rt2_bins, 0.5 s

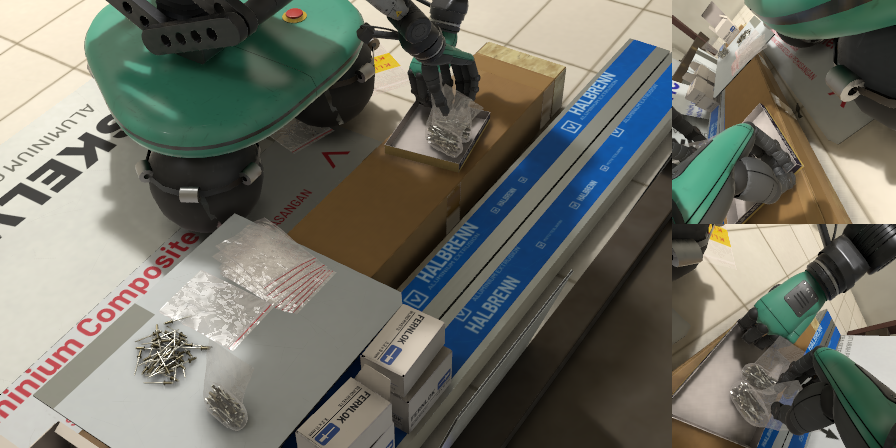R 429 129 190, 29 -14 -95, -8 98 -16, 11, tips 15 34 124, 21 60 126, 4 60 126, -13 58 121, -28 60 109. L 338 210 120, 8 6 -100, -3 100 6, 0, tips 16 -40 124, 21 -53 125, 4 -51 125, -13 -49 121, -28 -49 110. Camera 1145 -1104 1255, -46 56 -69, 81 58 -6

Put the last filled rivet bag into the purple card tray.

0 127 130 140 128 128 128 171 128 120 128 128 135 127 128 136 128 128 137 128 128 137 128 128 128 128 128 128 128 255 128 128 128 128 128 128 128 128 128 128 128 128 128 128 128
